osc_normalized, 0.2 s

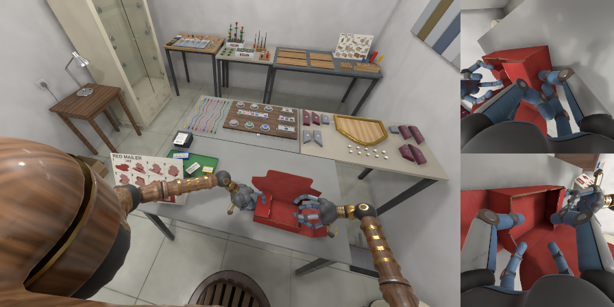R 587 -178 111, -5 82 -57, 64 46 61, 79, tips 0 -49 179, 49 0 179, 0 50 179, -50 1 179. L 541 51 72, 6 -64 -76, -56 61 -56, 56, tips 0 17 179, -26 0 113, 0 -59 180, -27 1 179. Base. Camera 104 30 1030, 60 23 -76, 36 -93 0

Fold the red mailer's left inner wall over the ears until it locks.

[0.000, 0.000, 0.000, 0.000, 0.000, 0.000, 0.00, 0.000, 0.000, 0.000, 0.000, 0.000, 0.000, 0.000, 0.000, 0.000, 0.000, 0.000, 0.000, 0.003, -0.027, -0.023, 0.212, 0.014, -0.001, 0.47, 0.000, 0.000, 0.000, 0.000, 0.000, 0.000, -0.002, 0.015, -0.012, -0.006, -0.006, -0.001, 0.000, 0.000, 0.000]
